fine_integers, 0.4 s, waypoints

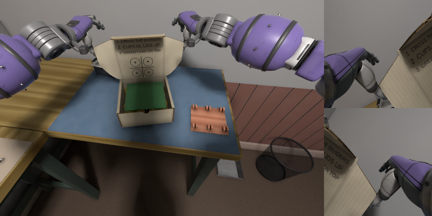R 692 -155 251, 61 19 -77, 73 23 64, 63, tips 11 -6 124, 15 99 126, 6 44 74, -10 40 66. L 690 157 251, 61 -18 -77, -73 23 -64, 90, tips 10 6 124, 23 -99 126, 7 -100 125, -10 -40 66. Base. Camera 99 -10 495, 66 -9 -75, -13 -99 0
69154,-15485,25102,15535,21136,7640,6273,1075,-596,12388,1466,9949,12555,649,4406,7377,-982,4010,6561,69004,15707,25056,-15588,21066,-7561,9040,1028,594,12363,2346,-9936,12573,651,-9957,12542,-982,-3999,6612,0,0,0

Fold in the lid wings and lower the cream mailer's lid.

66246,-14593,24602,15566,21126,7688,6274,1932,-448,12478,1464,9961,12606,644,4414,7297,-981,3989,6490,66328,14550,24556,-15555,21127,-7631,8926,1853,536,12553,2349,-9921,12577,652,-9938,12543,-983,-4028,6495,31,28,-1
